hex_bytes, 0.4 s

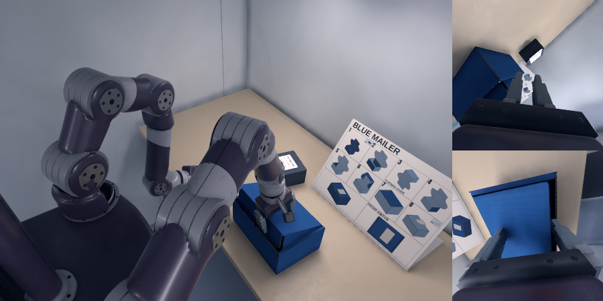R 131 803 610, 16 98 10, -83 19 -52, 94. L -51 788 760, 76 45 47, 1 -73 68, 24. Base. Camera 951, -2 66 75, 100 3 0

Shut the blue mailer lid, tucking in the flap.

80281A8248587F37EA000800800800800800800BEA800800800
